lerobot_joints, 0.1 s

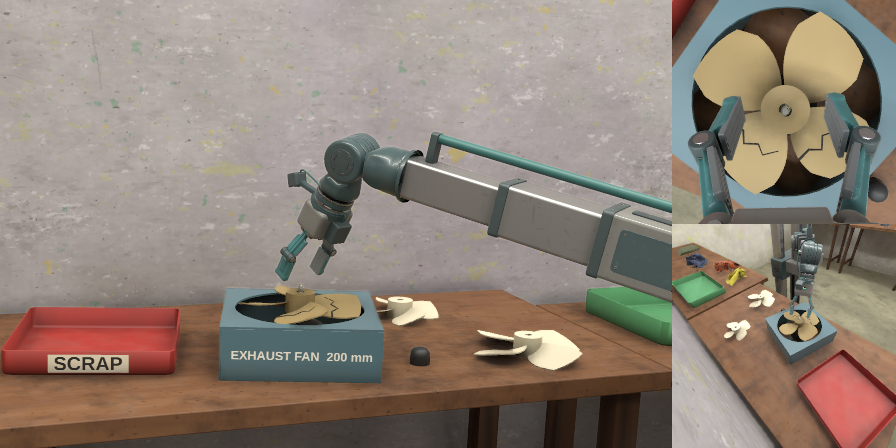R joints 50 101 133 134 -8 -73 -163, 549 -653 154, 19 -45 -87, -92 -39 0, 66. Torso joints 565. Base. Camera 1110 935 524, -36 -92 -17, -93 36 4
{"j1.pos": 50.4, "j2.pos": 100.9, "j3.pos": 132.7, "j4.pos": 134.4, "j5.pos": -8.3, "j6.pos": -72.7, "j7.pos": -163.1, "grip.pos": 69, "t1.pos": 565.1, "forward.pos": 0.0, "left.pos": 0.0, "turn_left.pos": 0.0}

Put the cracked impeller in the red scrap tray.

{"j1.pos": 50.5, "j2.pos": 99.6, "j3.pos": 131.2, "j4.pos": 132.9, "j5.pos": -8.2, "j6.pos": -71.4, "j7.pos": -163.0, "grip.pos": 69, "t1.pos": 565.1, "forward.pos": -0.1, "left.pos": 0.0, "turn_left.pos": 0.0}
